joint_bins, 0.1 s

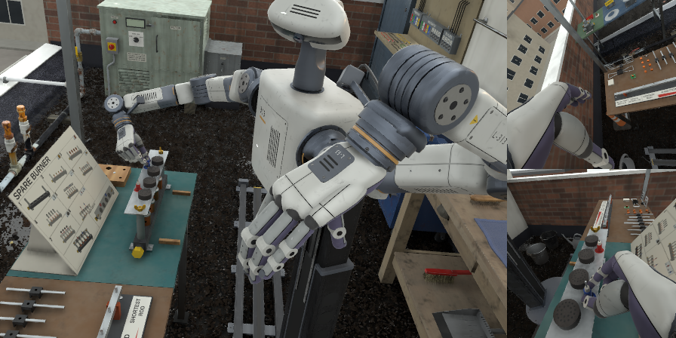R joints 19 68 -28 63 122 -102 -66, 350 -474 1027, -56 34 -75, 47 88 5, 2, tips 14 34 125, 16 59 126, 7 44 67, -10 42 59, -21 40 53. L joints 39 125 -13 93 125 -80 -5, 348 534 1495, 0 0 -100, -100 0 0, 96, tips 15 12 123, 21 -106 124, 4 -106 125, -13 -107 122, -28 -104 102. Torso joints 876. Base. Camera 568 869 1832, -36 -78 -52, -93 36 10

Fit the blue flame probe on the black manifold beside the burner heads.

128 128 128 127 128 128 127 0 128 128 128 128 128 128 128 128 128 128 128 128 128 128 128 128 128 128 128 128 128 128 255 128 128 128 128 128 128 128 128 128 128 128 128 128 128 128 128 128 128 128
